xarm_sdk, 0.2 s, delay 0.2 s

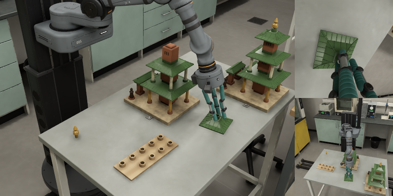R 705 211 44, 33 7 -94, 29 94 18, 25. Camera 1225 -765 856, -56 60 -57, 73 68 0
arm.set_servo_cartesian([704.5, 211.1, 44.3, 169.3, 17.0, 159.8])
arm.set_gripper_position(168)

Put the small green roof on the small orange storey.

arm.set_servo_cartesian([699.4, 209.5, 81.5, 169.3, 17.0, 159.7])
arm.set_gripper_position(112)
